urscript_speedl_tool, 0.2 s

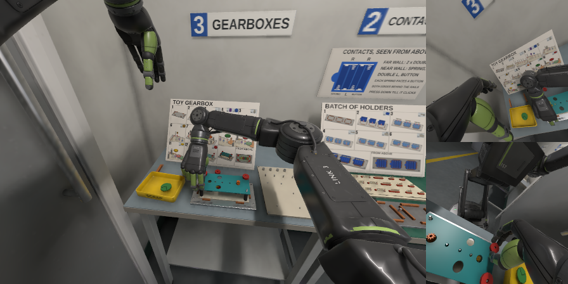R -40 383 386, 3 100 -1, -22 0 -97, 18, tips 15 30 124, 24 62 125, 6 63 125, -10 40 65, -21 39 59. L -139 54 397, 1 100 -1, 10 -1 -100, 96, tips 15 12 123, 21 -106 124, 4 -106 125, -13 -107 121, -28 -104 102. Base. Camera 444, 0 50 87, 100 0 0

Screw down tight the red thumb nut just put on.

speedl(in_tool([0.002, 0.003, -0.001, 0.03, -0.01, 1.98]), a=5) # right
rq_move(249) # right
set_thumb([0.000, 0.022, -0.012]) # right
set_index([-0.004, -0.011, -0.006]) # right
set_middle([0.000, -0.010, -0.007]) # right
set_ring([0.000, 0.000, -0.006]) # right
set_little([0.003, 0.000, -0.006]) # right
speedl(in_tool([0.000, 0.000, 0.000, 0.00, 0.00, 0.00]), a=5) # left
rq_move(0) # left
set_thumb([0.000, 0.000, 0.000]) # left
set_index([0.000, 0.000, 0.000]) # left
set_middle([0.000, 0.000, 0.000]) # left
set_ring([0.000, 0.000, 0.000]) # left
set_little([0.000, 0.000, 0.000]) # left
set_base([0.000, 0.000, 0.00])
